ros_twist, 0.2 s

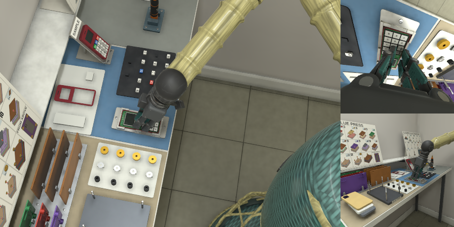R 600 132 843, 17 29 -94, -59 80 14, 18. Base. Camera 158 548 2245, 26 -32 -91, -70 -71 5

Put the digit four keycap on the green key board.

twist: {linear: {x: 0.001, y: -0.002, z: -0.001}, angular: {x: 0.00, y: 0.00, z: 0.00}}
gripper: {position: 0.028}
cmd_vel: {linear: {x: 0.000, y: 0.000}, angular: {z: 0.00}}
